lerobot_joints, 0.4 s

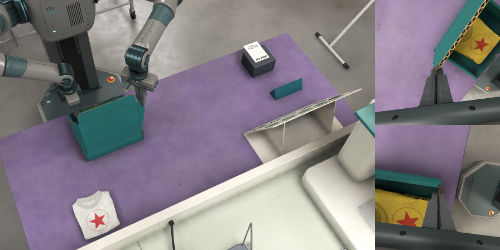R joints 119 26 -127 120 -77 57 173, 502 -115 54, 0 1 -100, -100 0 0, 3. L joints 118 19 -111 74 -63 87 1, 693 121 230, 1 0 -100, -74 -67 -1, 2. Torso joints 597. Base. Camera 1698 -226 1669, -48 27 -84, 45 89 2
{"right_j1.pos": 119.0, "right_j2.pos": 25.5, "right_j3.pos": -127.1, "right_j4.pos": 120.3, "right_j5.pos": -76.9, "right_j6.pos": 57.3, "right_j7.pos": 172.5, "right_grip.pos": 2, "left_j1.pos": 117.6, "left_j2.pos": 19.4, "left_j3.pos": -111.4, "left_j4.pos": 73.7, "left_j5.pos": -62.5, "left_j6.pos": 86.8, "left_j7.pos": 0.9, "left_grip.pos": 2, "t1.pos": 596.7, "forward.pos": 0.0, "left.pos": 0.0, "turn_left.pos": 0.0}

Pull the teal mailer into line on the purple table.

{"right_j1.pos": 119.2, "right_j2.pos": 25.2, "right_j3.pos": -127.4, "right_j4.pos": 120.3, "right_j5.pos": -76.9, "right_j6.pos": 57.3, "right_j7.pos": 172.2, "right_grip.pos": 0, "left_j1.pos": 117.6, "left_j2.pos": 19.3, "left_j3.pos": -111.4, "left_j4.pos": 73.6, "left_j5.pos": -62.4, "left_j6.pos": 86.9, "left_j7.pos": 1.3, "left_grip.pos": 0, "t1.pos": 596.7, "forward.pos": 0.1, "left.pos": 0.1, "turn_left.pos": 0.0}
